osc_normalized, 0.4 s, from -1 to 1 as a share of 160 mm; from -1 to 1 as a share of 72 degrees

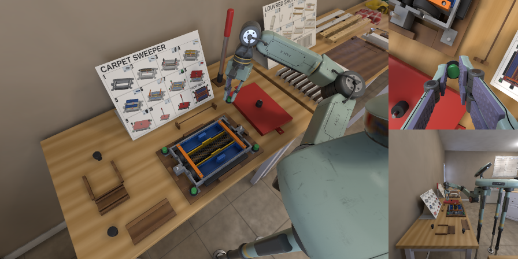R 632 49 100, -17 18 -97, 72 70 0, 16. Base. Camera 108 360 694, 55 -17 -82, -26 -96 2

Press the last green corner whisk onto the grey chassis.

[-0.212, 0.149, -0.152, 0.001, -0.001, 0.065, 1.00, 0.000, 0.000, 0.000]
